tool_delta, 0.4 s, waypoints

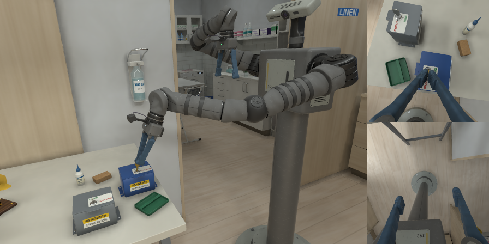R 198 123 1094, 0 100 0, -44 0 90, 124. L -186 398 787, -39 90 -17, -40 0 92, 1. Camera 521, -1 30 95, 100 5 0

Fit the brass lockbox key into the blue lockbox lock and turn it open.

R500500500 L499499504500500500499
